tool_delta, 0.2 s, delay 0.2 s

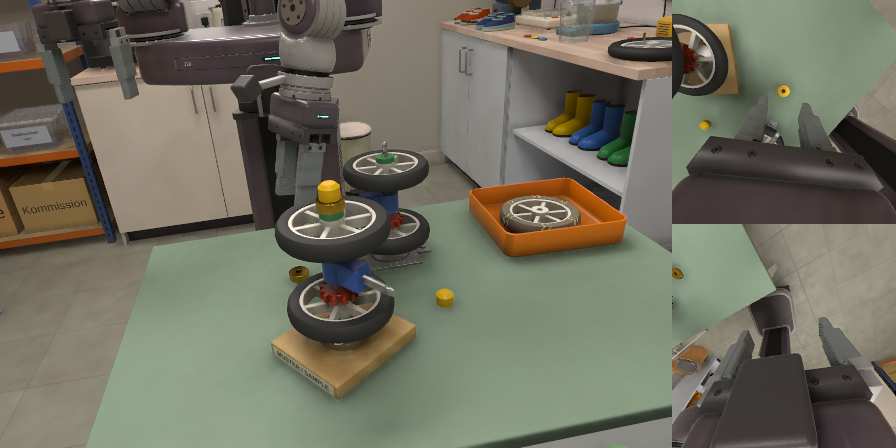R -367 133 763, 0 100 0, -99 0 13, 94. L -77 261 625, -20 97 -13, -54 0 84, 44. Camera 394, -4 45 89, 100 9 0

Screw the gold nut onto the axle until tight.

R500500500 L498503555496481526500
